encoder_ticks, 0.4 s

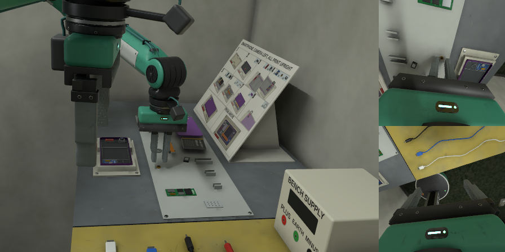R joints 54 56 -64 128 -108 98 -114, 437 -245 262, 0 0 -100, 0 -100 0, 110. L joints 46 37 -76 92 55 -78 -29, 536 196 31, 0 0 -100, -99 -13 0, 16. Torso joints 802. Base. Camera 496 -703 451, 11 93 -35, 99 -8 10
2664,2690,1321,3507,819,3161,752,110,2566,2473,1188,3094,2671,1165,1722,16,802,0,0,2048

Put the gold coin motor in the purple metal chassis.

2664,2690,1321,3507,820,3161,753,110,2569,2470,1174,3082,2671,1180,1723,16,802,0,0,2048
